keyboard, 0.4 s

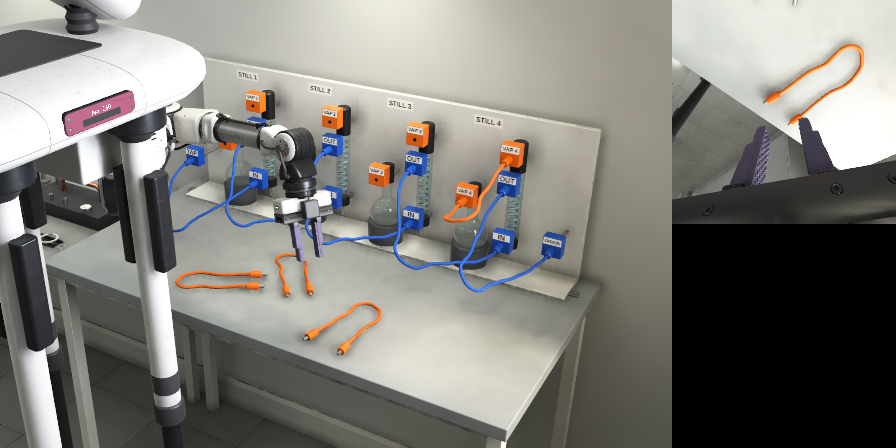R -49 834 1550, 14 95 -28, 88 1 47, 32. Base. Camera 999, 0 44 90, 100 -1 0

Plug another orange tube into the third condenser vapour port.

> d1 f18 s21 k2 e16 l1
